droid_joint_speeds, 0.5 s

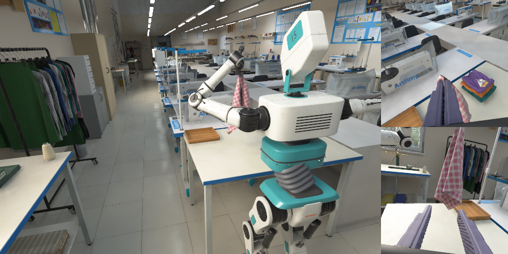R joints 56 91 -74 120 -4 40 -104, 407 -182 281, 32 93 -15, 95 -32 0, 51. L joints 95 37 -40 116 -109 92 42, 496 86 545, 77 -46 -45, -51 -86 0, 2. Torso joints 356. Base. Camera -775 651 743, 91 -16 -37, -19 -98 -5

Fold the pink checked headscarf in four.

[-0.01, -0.06, 0.00, 0.05, 0.04, -0.20, -0.03, 0.60, 0.11, -0.10, -0.14, 0.00, -0.19, 0.16, 0.25, 0.98, 0.000, 0.000, 0.000, 0.000]
